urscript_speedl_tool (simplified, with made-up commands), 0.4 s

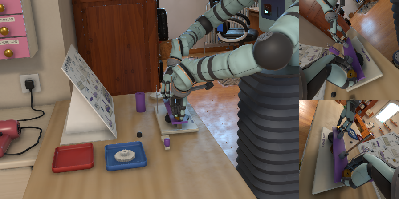R 56 469 1344, 0 100 2, -62 1 -78, 19, tips 13 24 104, 20 55 105, 6 55 105. L 75 469 1129, 1 100 -2, 36 -2 -93, 18, tips 13 -24 104, 21 -54 105, 6 -56 105. Base. Camera 529, -2 34 94, 100 6 0

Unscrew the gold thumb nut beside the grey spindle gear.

right: speedl(in_tool([-0.002, 0.001, 0.000, 0.00, -0.01, -2.00]), a=5)
right: rq_move(243)
right: set_thumb([0.000, 0.000, 0.000])
right: set_index([0.000, 0.000, 0.000])
right: set_middle([0.000, 0.000, 0.000])
left: speedl(in_tool([0.003, -0.001, 0.000, 0.02, 0.02, -1.98]), a=5)
left: rq_move(244)
left: set_thumb([0.000, 0.000, 0.000])
left: set_index([0.000, 0.000, 0.000])
left: set_middle([0.000, 0.000, 0.000])
set_base([0.000, 0.000, 0.000])
